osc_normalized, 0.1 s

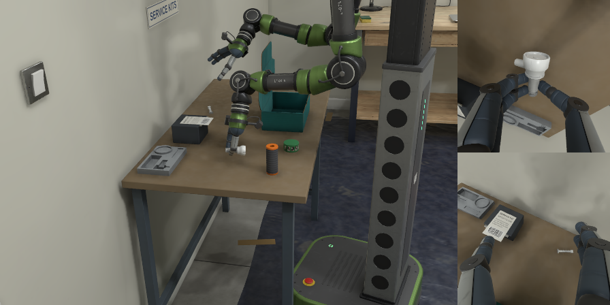R 612 -12 1045, 64 38 -67, 66 -72 21, 126, tips 0 -75 146, 12 74 147, -12 74 147. L 392 282 860, 30 -9 -95, -46 86 -23, 11, tips 0 14 145, 12 -14 147, -12 -14 147. Base. Camera -398 1660 1596, 46 -78 -43, -87 -48 -4

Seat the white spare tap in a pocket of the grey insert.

[0.000, 0.000, 0.000, 0.000, 0.000, 0.000, -1.00, 0.000, 0.000, 0.000, 0.000, 0.000, 0.000, 0.000, 0.000, 0.000, 0.023, 0.012, 0.004, -0.024, -0.033, 0.109, 1.00, 0.000, 0.000, 0.000, 0.000, 0.000, 0.000, 0.000, 0.000, 0.000, 0.000, 0.000, 0.000]
